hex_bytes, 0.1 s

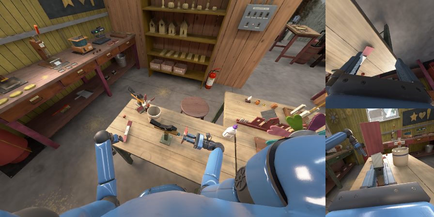R 158 713 350, -93 -1 37, 37 0 93, 23. L -351 766 330, -9 96 28, -93 2 -36, 94. Base. Camera 877, 0 76 65, 100 0 0

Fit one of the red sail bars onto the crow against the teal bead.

7F97FB847800800800DAB800800800800800800000800800800
